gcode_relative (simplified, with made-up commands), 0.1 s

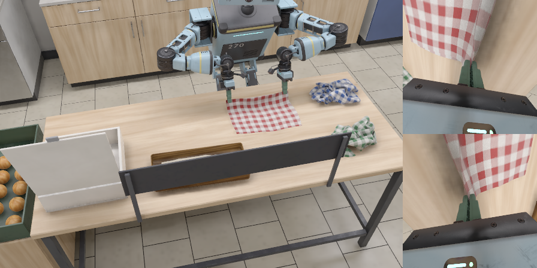R 456 -176 52, 34 0 -94, 94 -1 34, 2. L 456 135 51, 34 0 -94, -94 1 -34, 3. Base. Camera 1966 -582 1386, -69 11 -71, 19 98 -3

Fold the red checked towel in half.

T1 G91 G1 X-5.4 Y-0.1 Z-4.8 A0.0 B0.0 C0.0 S0.9
T2 G91 G1 X-5.7 Y0.4 Z-4.5 A0.0 B0.0 C0.0 S5.3
